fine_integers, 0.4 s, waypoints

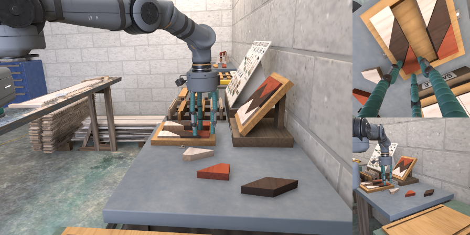R 673 256 42, 0 0 -100, 12 99 0, 53. Base. Camera 385 -559 338, 22 93 -28, 97 -25 -4
67280,25583,4176,-1893,-31356,67,5329,0,0,0

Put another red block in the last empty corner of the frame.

67178,24875,6212,58,-31608,126,5325,-1,6,0
